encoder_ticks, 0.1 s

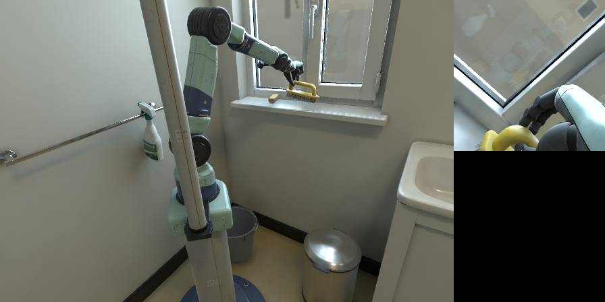R joints 69 20 18 93 20 5 -34, 435 -519 1060, 25 -37 -89, 68 -58 44, 18, tips 17 31 123, 24 64 125, 6 63 125, -10 42 56, -22 42 51. Camera -760 -73 1329, 89 -6 -44, -12 -99 -10
2832,2271,2254,3110,2274,2110,1657,18,17,31,123,24,64,125,6,63,125,-10,42,56,-22,42,51

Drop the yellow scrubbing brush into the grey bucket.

2844,2253,2266,3132,2277,2105,1654,3,18,61,110,21,47,118,6,50,119,-10,43,56,-22,42,51
